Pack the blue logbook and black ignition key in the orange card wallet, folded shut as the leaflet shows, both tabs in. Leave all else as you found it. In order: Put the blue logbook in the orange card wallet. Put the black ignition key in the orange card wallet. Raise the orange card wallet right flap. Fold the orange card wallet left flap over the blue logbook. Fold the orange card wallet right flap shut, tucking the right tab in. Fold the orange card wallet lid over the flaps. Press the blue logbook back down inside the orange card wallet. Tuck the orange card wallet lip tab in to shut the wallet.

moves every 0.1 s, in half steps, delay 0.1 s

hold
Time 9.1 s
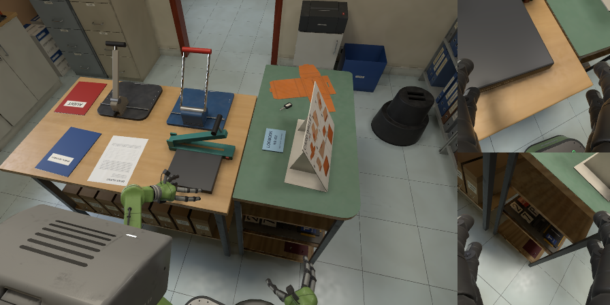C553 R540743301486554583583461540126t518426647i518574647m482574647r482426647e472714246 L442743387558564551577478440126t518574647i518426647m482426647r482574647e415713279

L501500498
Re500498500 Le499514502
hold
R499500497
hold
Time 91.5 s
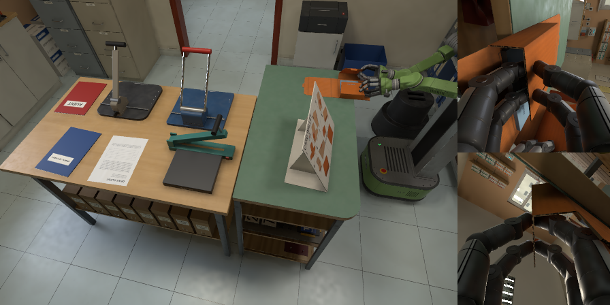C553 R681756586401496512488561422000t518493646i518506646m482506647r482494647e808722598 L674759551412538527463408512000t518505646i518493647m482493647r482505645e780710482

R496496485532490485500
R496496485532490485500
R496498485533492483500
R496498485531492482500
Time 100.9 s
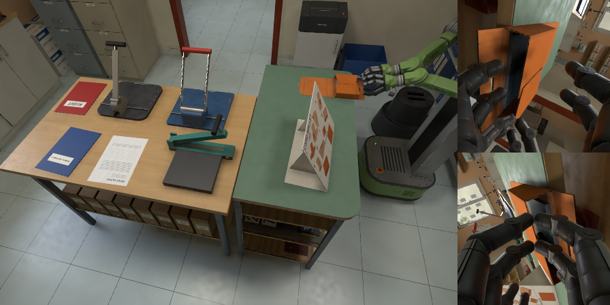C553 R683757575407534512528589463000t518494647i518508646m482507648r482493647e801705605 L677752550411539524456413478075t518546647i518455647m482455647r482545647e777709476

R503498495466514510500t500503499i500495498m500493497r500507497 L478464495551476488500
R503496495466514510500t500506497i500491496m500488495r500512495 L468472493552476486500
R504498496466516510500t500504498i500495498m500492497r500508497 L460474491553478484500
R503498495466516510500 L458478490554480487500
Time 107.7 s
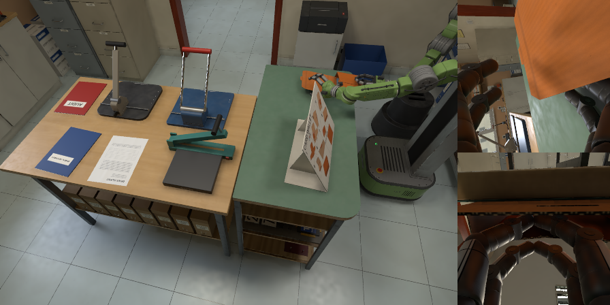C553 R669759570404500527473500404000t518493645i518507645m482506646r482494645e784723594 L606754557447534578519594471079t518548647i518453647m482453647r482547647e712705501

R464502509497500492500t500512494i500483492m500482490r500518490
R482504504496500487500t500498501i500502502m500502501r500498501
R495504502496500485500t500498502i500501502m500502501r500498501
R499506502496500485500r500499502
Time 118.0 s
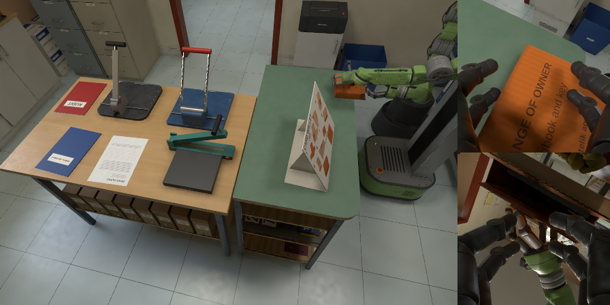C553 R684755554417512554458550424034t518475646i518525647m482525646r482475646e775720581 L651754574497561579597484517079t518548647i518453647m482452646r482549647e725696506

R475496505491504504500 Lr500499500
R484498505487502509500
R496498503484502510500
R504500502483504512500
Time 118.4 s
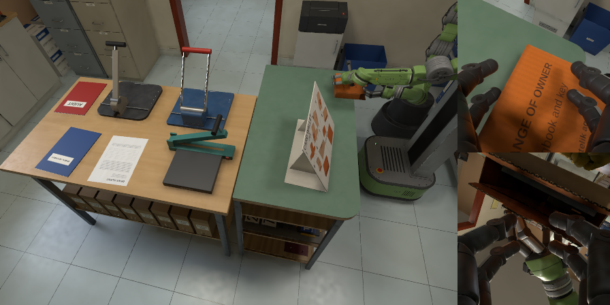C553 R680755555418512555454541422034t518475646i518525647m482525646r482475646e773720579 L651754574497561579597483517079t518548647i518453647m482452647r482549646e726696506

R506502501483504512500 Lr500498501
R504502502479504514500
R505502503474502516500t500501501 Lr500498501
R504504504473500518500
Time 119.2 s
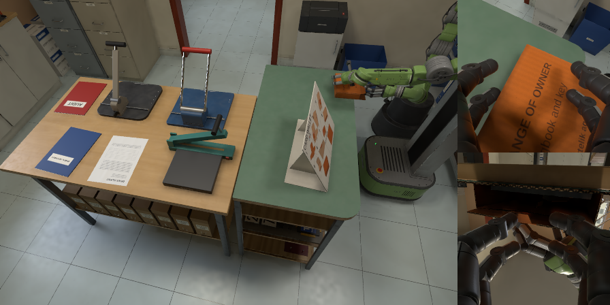C553 R682756555413509549452505413032t519476647i518525646m482525646r482475646e776722584 L651754574497561579597483517079t518548647i518453647m482451646r482548646e725696506

R499502502 Lm500502500r500497501
R497502501505494503500t500502497
R496504500515492501500
R496506500520490501500
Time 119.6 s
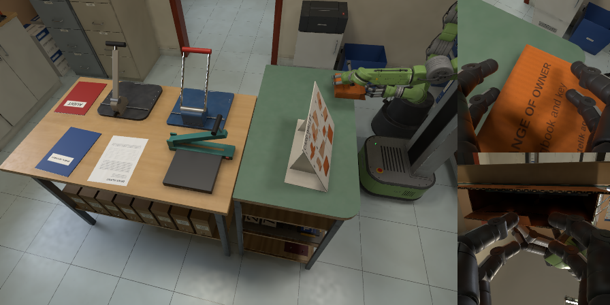C553 R681757555411505544456506410031t519476645i518523646m482525646r482475646e777722585 L651754574497561579597483517079t518548647i518453647m482451646r482548647e725696506

R496506500519492498500t498498502i500501500 Lm500503501
R496504498520494496500t497497504
R496504498520494496500t496497505
R496502500517490497500t497497504 Lm500504500r500497500
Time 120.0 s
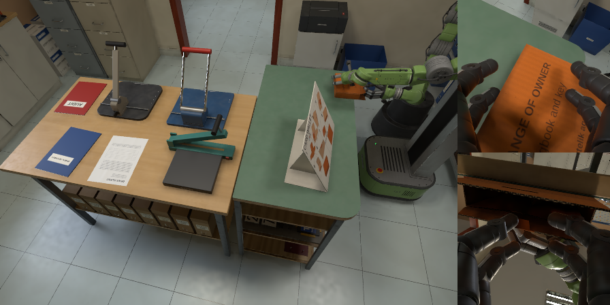C553 R681758555409501540460519410033t517475648i518524646m482525646r482475646e777723585 L651754574497561579597484517079t518548647i518453647m482451647r482548647e725696506

R494502504514486498500t499498502
R496500504513482497500t502500499 Lm500504500
R498498504511482496500t504502496m500499500 Lm500504500
R499496502511484496500t505501495m500499501
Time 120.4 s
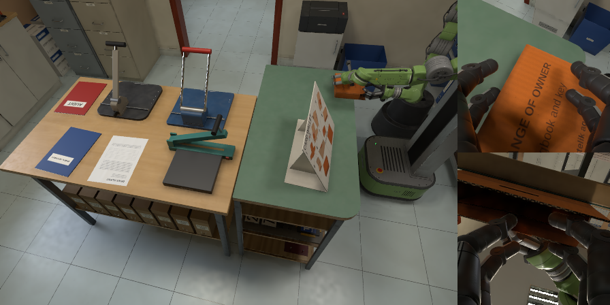C553 R680759555405500530471527408033t518475648i518524646m482525646r482475646e780722590 L651754574497561579597484517079t518548647i518453647m482452647r482548646e725696506

R499496502515486496500t504500494
R500498500515490496500t501501495 Lm500505500
Rt498501498
R500500500t495501502m500501500
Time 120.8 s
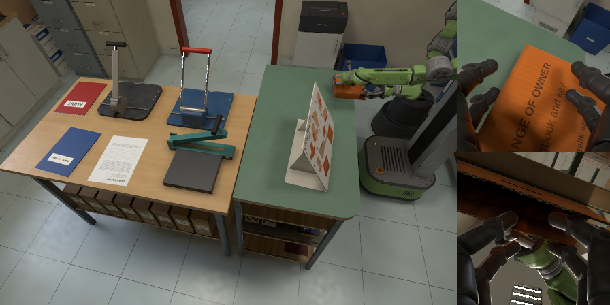C553 R679758555403500523478535409031t521476642i518524646m482523647r482475646e782722593 L651754574497561579597484517079t518548647i518453647m482452647r482548646e725696506

Rt493501506m500502500
R502498501497502501500t492507505m500503499
R500496500494504504500t491507504m500505499 Lr500497501
R501494498486508506500t492501503m500506499 Lm500506500
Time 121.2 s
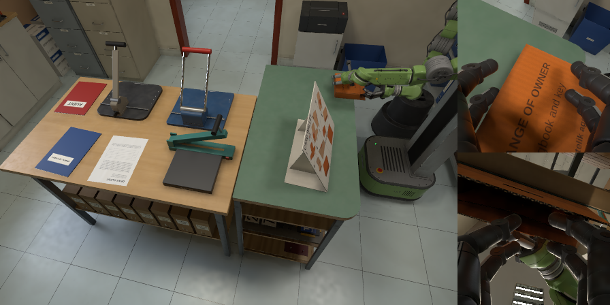C553 R680759555403500525476531408026t515482648i518524646m482524646r482475646e782722593 L651754574497561579597484516079t518548647i518453647m482451647r482547646e725696506

R504492497479510507500 Lm500507500r500498501
R509490504473504509500
R516492522473494509500t509490496m500497502 Lm500507499
R524496532476486508500t509490496m500496502
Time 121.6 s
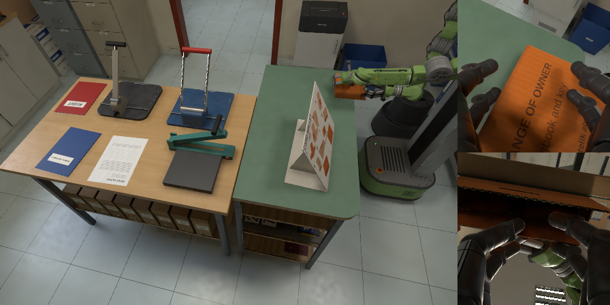C553 R681758557404500527473512404026t513482648i518524646m482528646r482475646e783722594 L651754573497561579597483516079t518548647i518453647m482454647r482550647e725696506

R531500531479484507500t508490496
R535510520487488509500t504493496m500499500 Lm500503500r500494501
R538518505495494511500t501500500 Lm500503500
R529516497500498509500t498503501 Lr500494501
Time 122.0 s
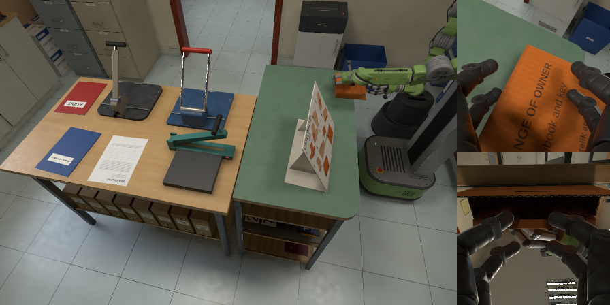C553 R687759561402498519481501402037t522471644i518524646m482524647r482475646e789722602 L651754573497561579597483516079t518548647i518453647m482454646r482549647e725696506

R513508496t497505503 Lm500503501
R503502499501500503500 Lr500493500
R502500501 Lm500502501
Lr500492500
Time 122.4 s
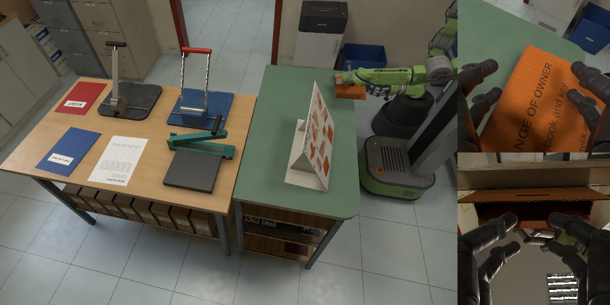C553 R690760560402494519481500402033t519475647i518524646m482524647r482475646e788723602 L651754573497561579597483516079t518548647i518453647m482454647r482549647e725696506

Lm500501500
R502508501 Lr500492500
R502520501501500503500
R500532500501500507500 Lr500492500
R497538501502500510500
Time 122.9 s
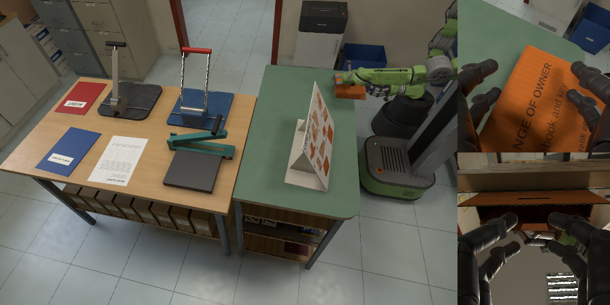C553 R690763560402493518481500402032t519475647i518524646m482524647r482475646e787724600 L651754574497561579597483517079t518548647i518453647m482453647r482549646e725696506

R489532504502498510500 Lr500491501
R479516505501498507500
R480496504502500510500 Lm500501499r500491500
R488478501502500514500
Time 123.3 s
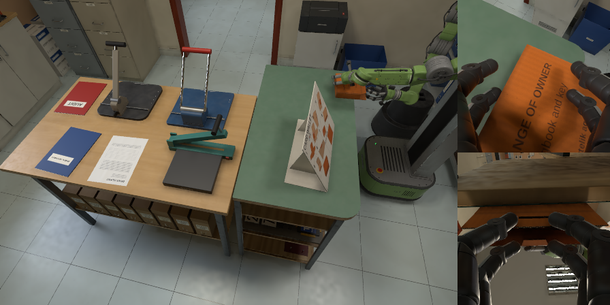C553 R687768561403486518482500402032t519475647i518524646m482524647r482475646e783726594 L651754573497561579597483517079t518548647i518453647m482453647r482549647e725696506

R493470501503500513500 Lr500490500
R493468501i500501501
R489470504500502500500t499500500
R485478504498500495500i500501502
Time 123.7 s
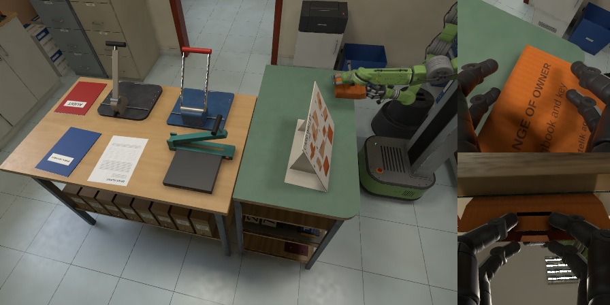C553 R685763561404480518482501402033t519476647i518525646m482524647r482475646e784726595 L651754574497561579597483516079t518548647i518453647m482452646r482548646e725696506

R483482503t498499500 Lm500502501
R483488503
R487494503 Lm500504501
R492498503t500499500i500499500
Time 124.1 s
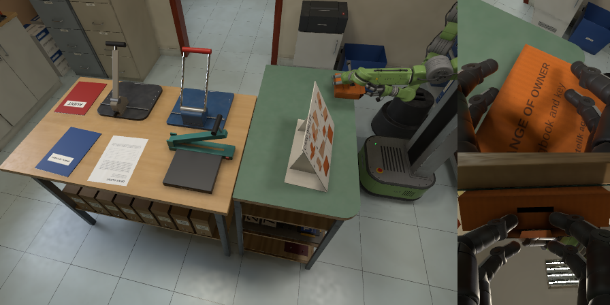C553 R681760562403482517482500402033t517475647i518525647m482524647r482475646e785725595 L651754574497561579597483516079t518548647i518453647m482450647r482546646e725696506

R497502501t501500500i500500499 Lm500506500r500493501
R499502502i500499498
R501500503t502501500i500500498
R501502503t502501500i500500499 Lm500507500r500494501
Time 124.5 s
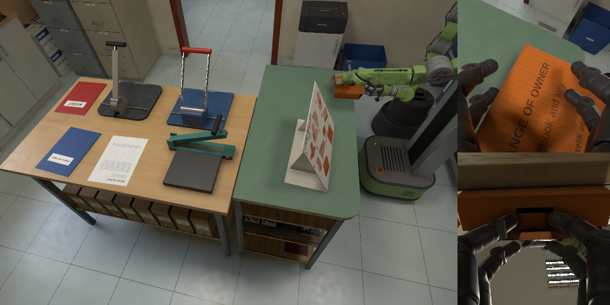C553 R681760562403482518482500402032t518475646i518524646m482524647r482475646e784725595 L651754574497561579597484516079t518548647i518453647m482450647r482546647e725696506

R496504500494504499500t502501501i500501501
R487504498486512502500t502500501
R487504495479512507500t500499501 Lm500508500
R491508496473506513500 Lr500495500
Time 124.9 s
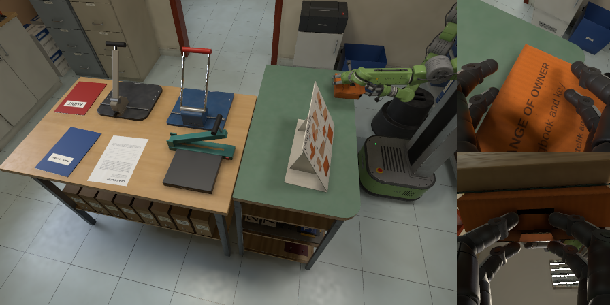C553 R680760562404482524477494403031t520476647i518523646m482524647r482475646e781726592 L651754574497561579597484516079t518548647i518453647m482450647r482546647e725696506

R496512496477504515500i500504502
R499514497481504515500t499500499i500508503 Lm500509500r500495500
R498516499486500511500t498500499i500511504 Lr500496500
R497518501490498506500i500515503
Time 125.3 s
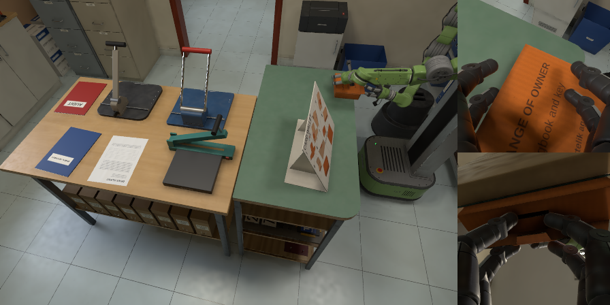C553 R679761561407476529477477406027t519476647i518519645m482524647r482476647e776727586 L651754574497561579597484516079t518548647i518453647m482451647r482546647e725696506

R497518501492496498500i500518503 Lm500510500
R497516501492494494500t501500500i500518502
R496516503494492490500i500517502 Lr500497501
R496516504495492488500
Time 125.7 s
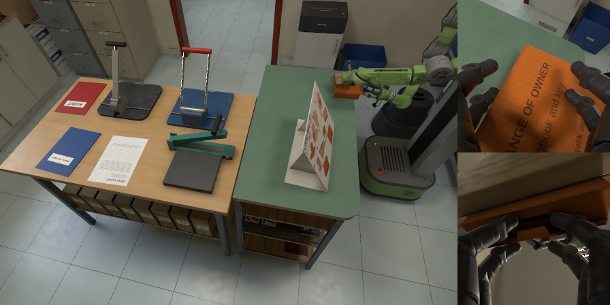C553 R679763561406477527480473406038t518476646i518530647m482524647r482476646e777727588 L651754574497561579597484516079t518548647i518453647m482450647r482546646e725696506

R496516503504490484500 Lm500511499
R498518504515490479500 Lm500512499r500498500
R502516505522490473500i500502500r500495502
R504514506525492472500i500498500r500493503 Lm500512499r500498500
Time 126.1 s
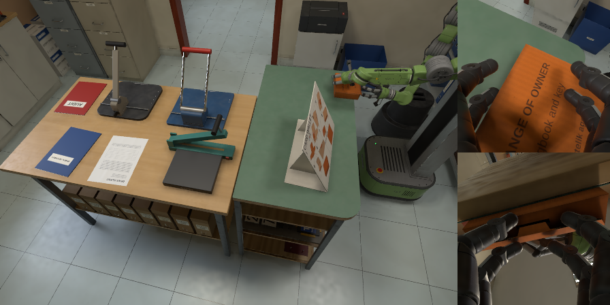C553 R679765561403487520483482403048t519476646i518540648m482524647r482478645e783726594 L651754574497561579597484516079t518548647i518453647m482451646r482547647e725696506

R504510504521496477500
R502510505516502481500r500492503 Lr500498501
R500508504511502488500r500491503 Lm500512500
Rr500489503
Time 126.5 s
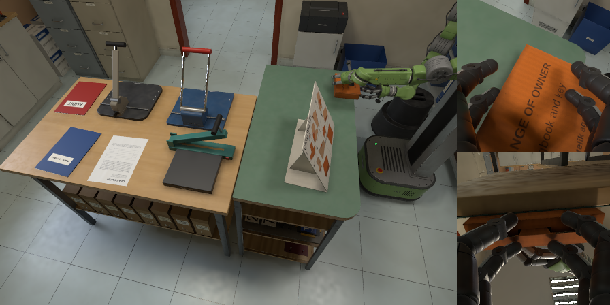C553 R679767562402498518482499402046t519476646i518538648m482524647r482477646e785724596 L651754574497561579597484516079t518548647i518453647m482452646r482547647e725696506

Rr500489503
Rr500488502
hold
R501502503r500490501 Lr500497500
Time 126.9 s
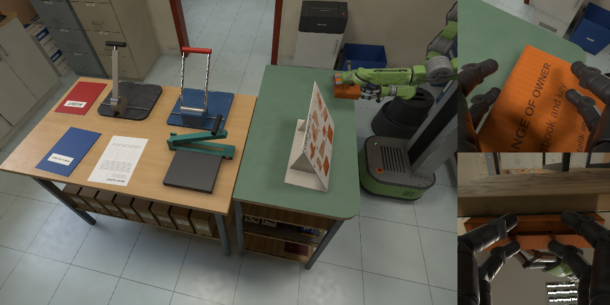C553 R679767562402499518482500402046t519476646i518538648m482524647r482474647e786724596 L651754573497561579597484516079t518548647i518453647m482453646r482548647e725696506

Rr500493500
Rr500497499
Rr500501499
Rr500505500
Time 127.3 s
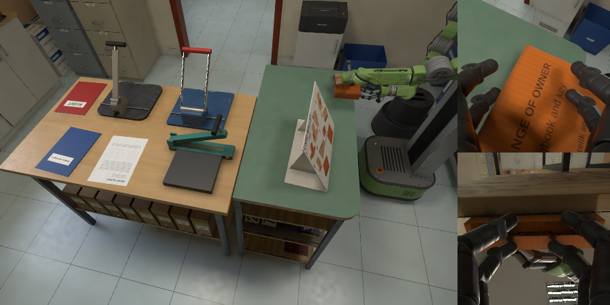C553 R679767562402500518482500402046t519476646i518538648m482525647r482471646e786724597 L651754574497561579597484517079t518548647i518453647m482453646r482548647e725696506

Rr500509500
R501504503m500500499r500511500
R502508501m500499499r500510500
R502510501r500508500
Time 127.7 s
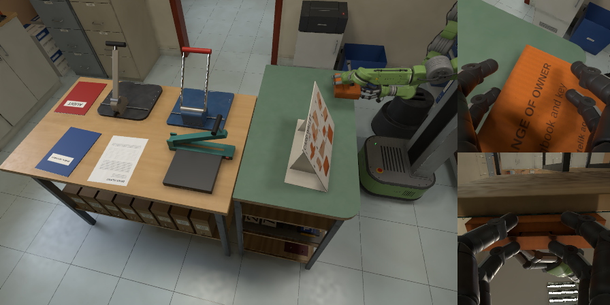C553 R680767562402499518482500402046t519476646i518538648m482525646r482479646e786724597 L651754574497561579597484517079t518548647i518453647m482453646r482548646e725696506

R497508501r500502501 Lm500510500
R493504501501500498500r500495501
R490502502r500488501
R490502502m500500501r500487501
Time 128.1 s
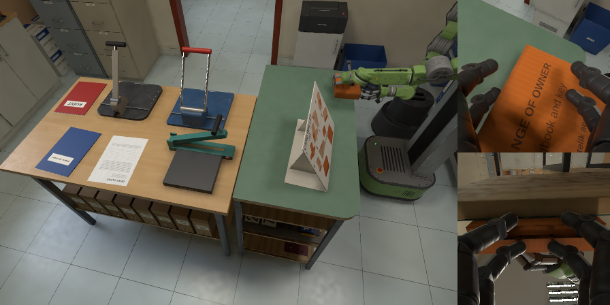C553 R679768562402500518482500402046t519476646i518538648m482524646r482482646e785724596 L651754574497561579597484517079t518548647i518453647m482452647r482548646e725696506

R492502503m500501501r500485502
Rm500503502r500482503
Rm500504503r500483503
R501502503m500506503
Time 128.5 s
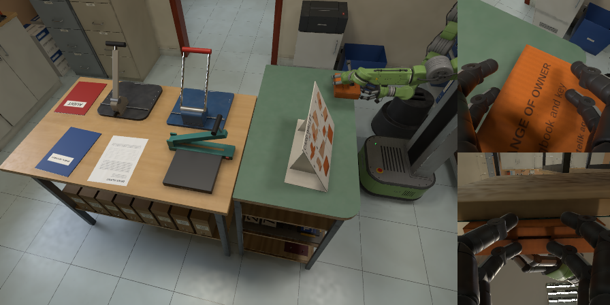C553 R678768562402499518482501402046t519476646i518538648m482523646r482477645e785724596 L651754574496561579597484517079t518548647i518453647m482452647r482547647e725696506

R509502500m500507503r500489503
R519500498m500508501r500495502 Lm500512500
R529498497
R531488496m500496497r500502500
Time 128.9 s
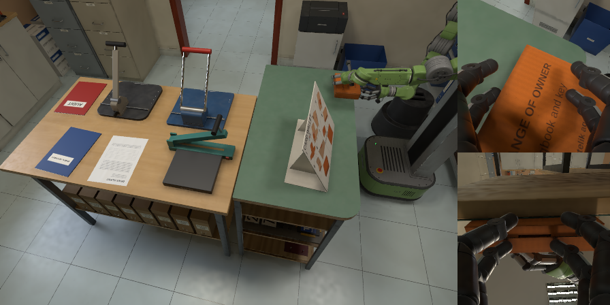C553 R680768562402500518482500402046t519476646i518538648m482529649r482464648e785724596 L651754574497561579597484517079t518548647i518453647m482454647r482549646e725696506

R525470495m500494498
R515458496r500501500 Lm500508500
R509456500 Lr500494501
R504466500 Lm500507500
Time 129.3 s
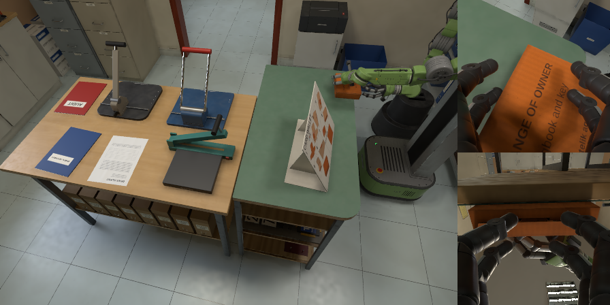C553 R685762561402500518482500402046t519476646i518538648m482525647r482466648e789722602 L651754574497561579597484517079t518548647i518453647m482455647r482550646e725696506

hold
Lm500506499r500493500
hold
R502498501 Lr500492500
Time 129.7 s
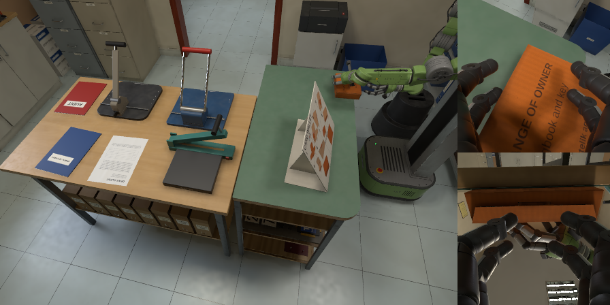C553 R685759561402500518482501402046t519476646i518538648m482525647r482466648e790722602 L651754574497561579597484517079t518548647i518453647m482454647r482550647e725696506

R497498501 Lm500505500
R487500503
R480502504 Lr500492501
R480502504 Lm500505500
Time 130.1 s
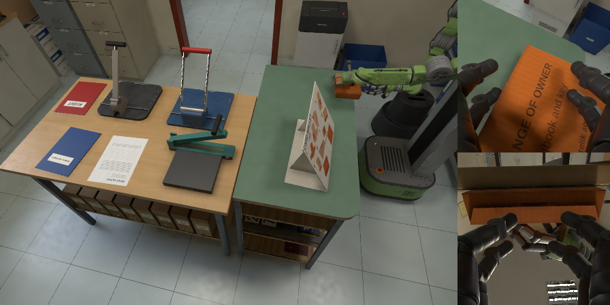C553 R683759562402500518482501402046t519476646i518538648m482525647r482466648e789722601 L651754574497561579597484517079t518548647i518453647m482454646r482549646e725696506

R485500504 Lr500491501
R489500504 Lr500491500
R490500502 Lm500504500
R489500504i500497500 Lr500491500
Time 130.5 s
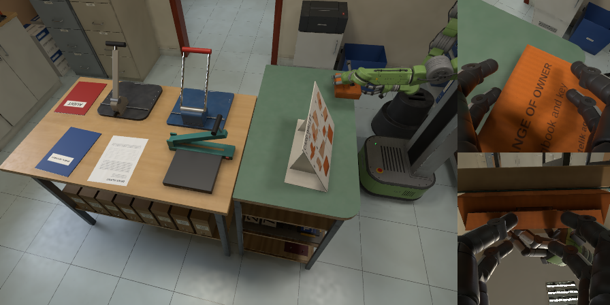C553 R680759562402500518482500402046t519476646i518538648m482525647r482466648e789722600 L651754574497561579597484516079t518548647i518453647m482453646r482548647e725696506

R489500504i500495500
Rt499499501i500494500
Ri500493500
Rt499498501i500493500
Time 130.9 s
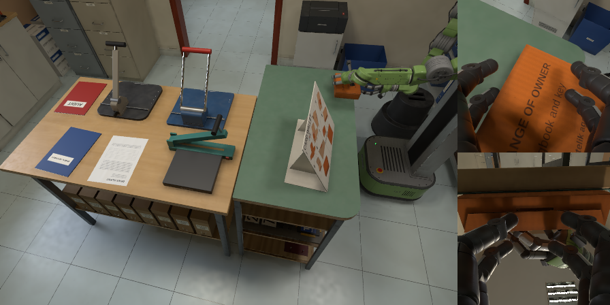C553 R679759562402501517483500402045t518476646i518537648m482525647r482466648e789722599 L651754574497561579597484516079t518548647i518453647m482451646r482547646e725696506

Ri500493500 Lm500507500
hold
Rt501497501i500493500 Lm500508501
R499498502
R506496501
R514498498t500501499 Lm500509500r500494501
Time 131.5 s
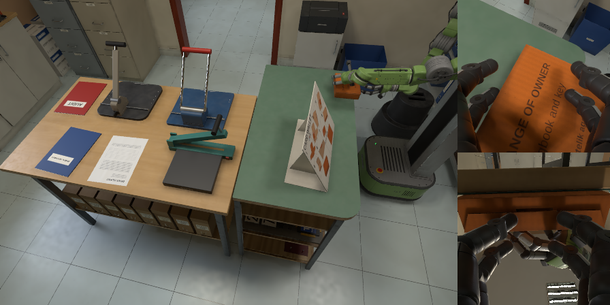C553 R679759562402501518482500402041t519475647i518531648m482525647r482466648e789722600 L651754574497561579597484517079t518548647i518453647m482451647r482547647e725696506

R520498496i500497500
R524498496t500502499
R525496495 Lr500493500
R521498497
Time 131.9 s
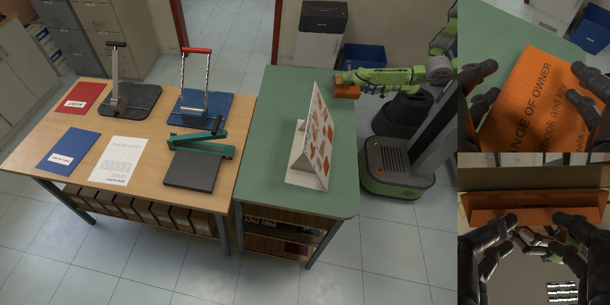C553 R682759562402500518482501402036t519476646i518528648m482525647r482466648e789722601 L651754574497561579597484516079t518548647i518453647m482452647r482548647e725696506

R513498497 Lm500508499
hold
Lm500509499r500494500
hold
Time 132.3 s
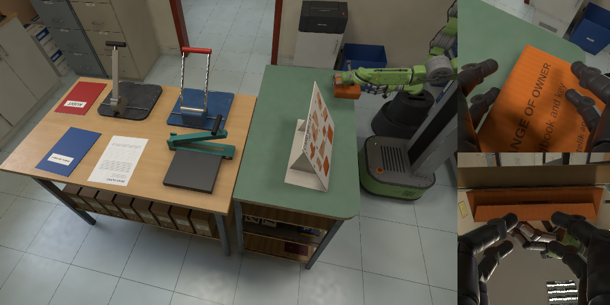C553 R685758561402500518482501402035t519476646i518527648m482525647r482466648e790722602 L651754574497561579597484516079t518548647i518453647m482452646r482548647e725696506

L504500500t500505500i500494500m500503501r500500501
L502486501t500511500i500489500m500495501r500507501
R496500500 L496466498t500512500i500487500m500490501r500511501
R484500501500502500500 L490446493m500488500r500511500
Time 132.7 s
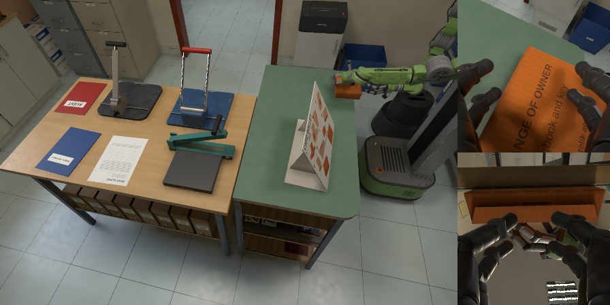C553 R685759561402500518482501402035t519476646i518527648m482524647r482466648e790722602 L651752574497562579597484516094t518555647i518446647m482451647r482551648e726696506

R471500503 L495438475m500491499r500507499
R466498505500502500500 L498432450m500495499
R464500504500502500500 L502430434
R463498506 L503432428500502500500e509486478
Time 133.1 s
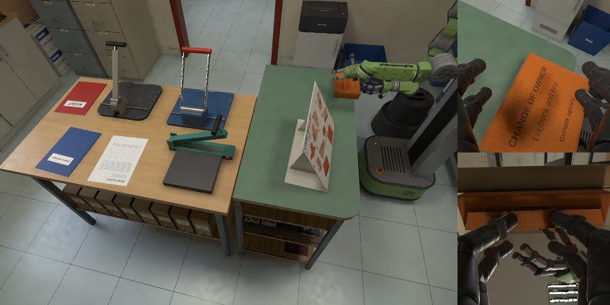C553 R677759562402500519481500402035t519476646i518527648m482524647r482466648e787723598 L650738565496561579597485517106t518561647i518439647m482440647r482560647e728691502

R462500508i500499500e494502490 L503442437e505502480
R465498507i500498500e482498482 L502456452e501504485
R472498506e483496485 L502470470e497498492
Re490498493 Le497496496
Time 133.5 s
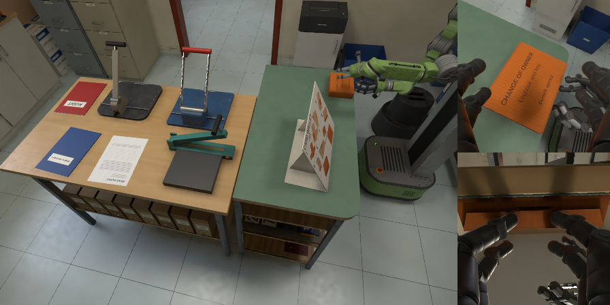C553 R670758564402500520480500402034t519476646i518526648m482524647r482466648e784723595 L650728554496562579597485517106t518561647i518439647m482440647r482560647e729690499

Ri500499500
Ri500498499
hold
R510498498t500494500i500505499m500506500r500504498 L503498499
R525496495t500488500i500512499m500511500r500498498
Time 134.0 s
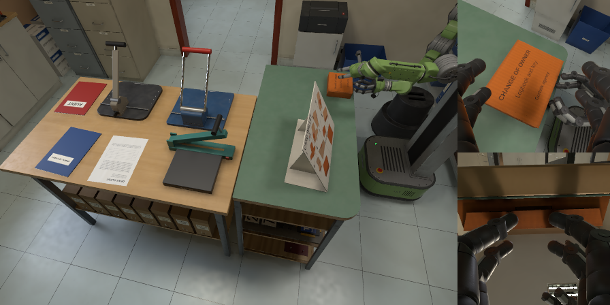C553 R670759564402500520480500402032t519476646i518524647m482525647r482466648e785723595 L650728554497562579597484516106t518561647i518439647m482440647r482560647e729690499

R544486497t500484500i500517499m500516500r500492498
R563468507t500483500i500518500m500518500r500485500
R574454517t500488500i500514500m500514500r500487500
R577444525t500493500
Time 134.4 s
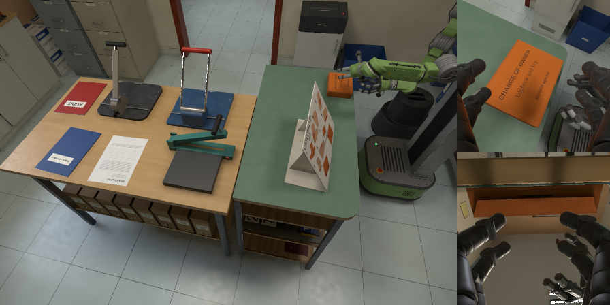C553 R680754564402501519481500402069t519457647i518542647m482542647r482458647e792720603 L650728553497561579597484516106t518561647i518439647m482440647r482560647e729690499

R570446526
R555458521
R534472513
R515486505
